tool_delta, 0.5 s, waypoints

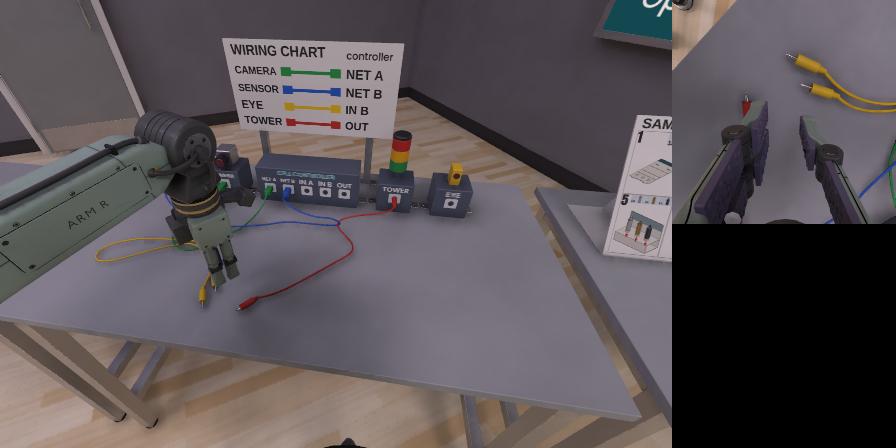R -208 414 365, -5 100 6, -64 -7 77, 27. Base. Camera 505, 0 65 76, 100 0 0

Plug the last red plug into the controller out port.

R500500500 B486446500
